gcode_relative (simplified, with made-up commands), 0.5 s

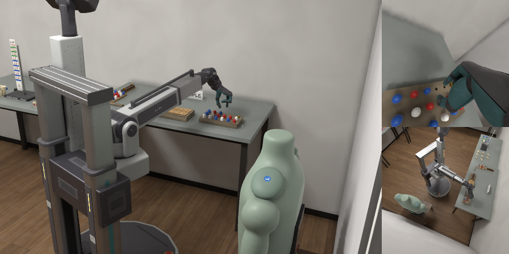R 780 -13 871, -1 1 -100, 91 -42 -1, 13, tips 15 25 122, 15 70 123, 6 36 87, -8 31 78, -18 32 71. Base. Camera -931 -1347 1673, 67 62 -40, 69 -73 2

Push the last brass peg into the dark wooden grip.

G91 G1 X38.2 Y-70.6 Z-22.0 A0.0 B0.0 C0.0 S13.0
